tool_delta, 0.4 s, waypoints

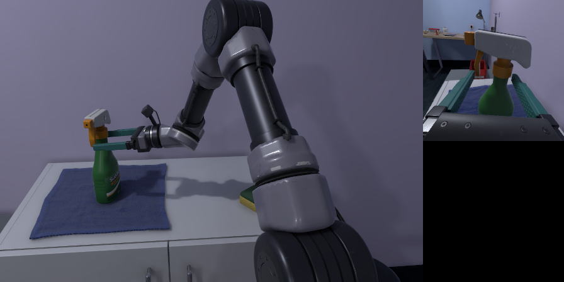R -308 431 905, -98 14 10, 10 0 99, 80. Camera 639, 0 43 90, 100 -1 0

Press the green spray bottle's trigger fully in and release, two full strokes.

R493499508
